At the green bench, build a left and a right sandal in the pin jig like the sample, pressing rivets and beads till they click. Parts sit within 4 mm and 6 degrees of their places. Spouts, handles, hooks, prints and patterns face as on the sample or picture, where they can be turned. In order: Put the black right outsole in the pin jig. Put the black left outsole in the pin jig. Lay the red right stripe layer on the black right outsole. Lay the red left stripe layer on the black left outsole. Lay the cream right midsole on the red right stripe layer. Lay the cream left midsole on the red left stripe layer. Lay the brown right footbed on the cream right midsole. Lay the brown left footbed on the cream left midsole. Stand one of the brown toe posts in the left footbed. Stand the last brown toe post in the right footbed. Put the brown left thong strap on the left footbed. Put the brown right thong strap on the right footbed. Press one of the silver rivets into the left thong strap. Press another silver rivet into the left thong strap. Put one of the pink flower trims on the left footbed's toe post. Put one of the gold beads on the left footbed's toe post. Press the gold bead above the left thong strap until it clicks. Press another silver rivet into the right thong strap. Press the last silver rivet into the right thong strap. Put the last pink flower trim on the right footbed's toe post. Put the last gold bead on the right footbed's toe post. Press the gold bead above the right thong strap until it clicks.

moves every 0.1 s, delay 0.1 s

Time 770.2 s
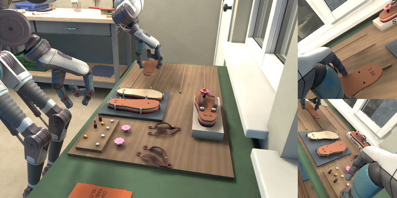C528 R448580403500600500594500534011t522535653i523581655m508555593e323499348 L498594519500600501401500510037t521480653i522400655m509445581e468508634

L495499461499537500500e506489490
L495499461498536500500e507489488
L495499460498536500500e509488484
L494500461499536501500e512484476
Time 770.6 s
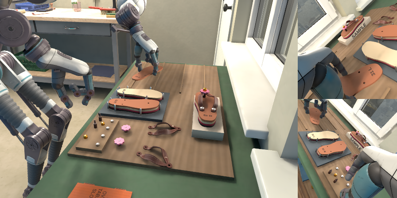C528 R448580403500600500594500534011t522535653i523581655m508555593e323499348 L496594503501600501419500559037t521480653i522400655m509445581e471503629

L495499460499536501500e514476470
L495500461499535501500e515471463
L496499465498531501500e514468459
L497500470499526501500
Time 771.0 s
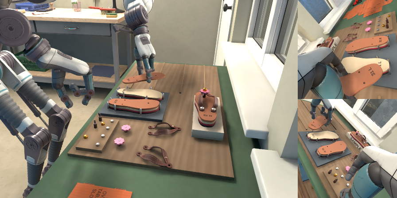C528 R448580403500600500594500534011t522535653i523581655m508555593e323499348 L494594485501600501465499594036t521480653i522400655m509445581e479491612

L498499474499523500500
L498498475499522500500e507503476
L498500476499522500500e507529483
L498501479499520500500e506533487
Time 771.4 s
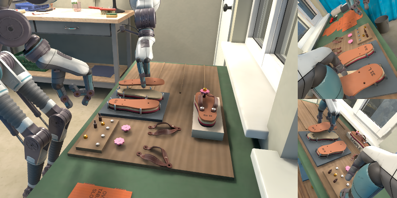C528 R448579403500600500594500534011t522535653i523581655m508555593e323499348 L492594474501600500498500600036t521480653i522400655m509445581e482491601

L497502484500516501500
L499497489500510500500t502495500i500506499
hold
hold
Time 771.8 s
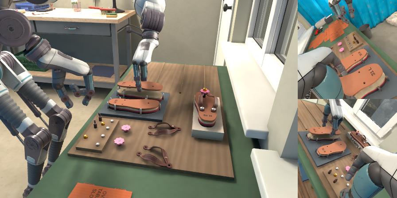C528 R448580403500600500594500534011t522535653i523581655m508555593e323499348 L492594468500600500517500598037t522480653i522401655m509445581e484498598

hold
Lt499494500i500505500
hold
L500501500
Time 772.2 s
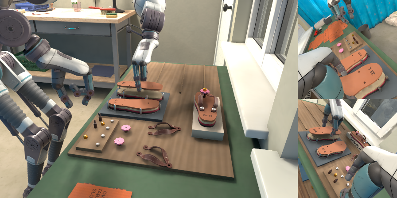C528 R448580403500600500594500534011t522535653i523581655m508555593e323499348 L492594468500600500518500598037t523480654i521401654m509445581e484498598

L500505501500501500500
L500509502500502500500
L501512501
L501512500
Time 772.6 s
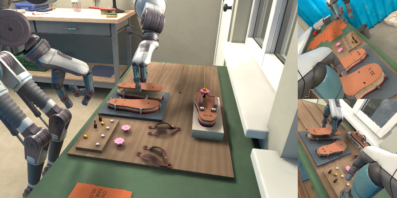C528 R448580403500600500594500534011t522535653i523581655m508555593e323499348 L492596469500600500519500598037t522480654i521401655m509445581e484500598

L500512500
L499510500e500503498
L500506500e500500498
hold
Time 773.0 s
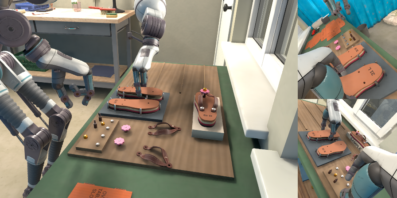C528 R448579403500600500594500534011t522535653i523581655m508555593e323499348 L492601469500600500520500598037t522480654i521401655m509445581e484502597

hold
hold
Lt500496499i501504500
Lt500499500i500501500
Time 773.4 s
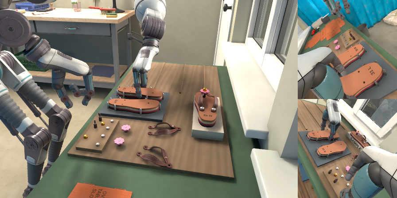C528 R448580403500600500594500534011t522535653i523581655m508555593e323499348 L492601469500600500520500598037t522480653i521401655m509445581e484503597

Lt500501500i500499500
hold
Lt500501500i500499500
Lt500501500i500499500
Lt500504500i500496500
Lt499507500i500495500m500500504
Lt499506500i500497500m500500507
Li501500500m500500508
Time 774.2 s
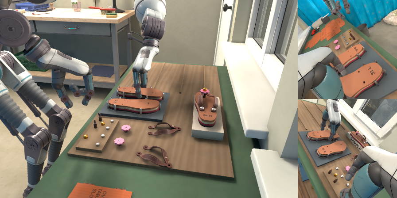C528 R448580403500600500594500534011t522535653i523581655m508555593e323499348 L492601469500600500520500598044t522485654i521396655m509445582e484503597

Lm500500507
Li500501500
Lm500500503
hold
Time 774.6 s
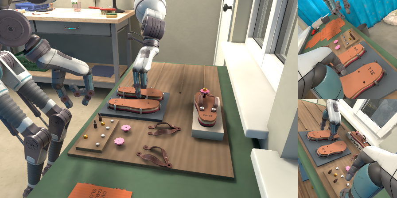C528 R448580403500600500594500534011t522535653i523581655m508555593e323499348 L492601469500600500520500598047t521488654i522396655m509446591e484503597

hold
R504504505 L500494500
R508510511500501500500 L500488500
R514517518500502500500 L502482501
R519522523500503500500 L506479505500501500500
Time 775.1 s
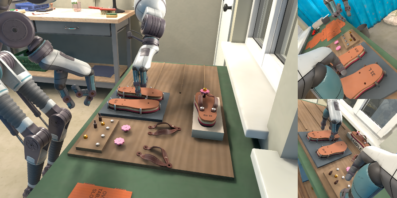C528 R450581405500600500594500533011t522535653i523581655m508555593e326501347 L492599469500600500519500598047t521488654i521396655m509446593e484501597

R520525525500503500500 L517479515500502500500e496495517
R519525524 L527482525500504500500e495501521
R513520518499501499500 L535488532500505500500e494508523
R508515511 L538495535500505500500e493512523
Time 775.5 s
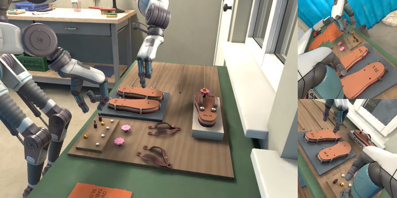C528 R457591414500600501595500530011t522535653i523581655m508555593e338512347 L498591474501600500522500597047t521488654i521396655m509446593e482500603

R503508504500501500500 L540499536500505500500e494513518
L539500535500505500500e495512514
L535501531501505500500e496510510
R500499500 L530500526501504500500e498506505
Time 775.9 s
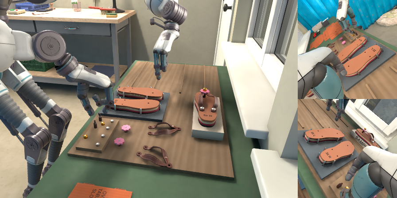C528 R459596417499600500596500529011t522535653i523581655m508555593e342516347 L514589489500600499530501595047t521488654i521396655m509446593e479505612

L522501520501503500500e499504503
L515501513e499502502
L507500506
hold
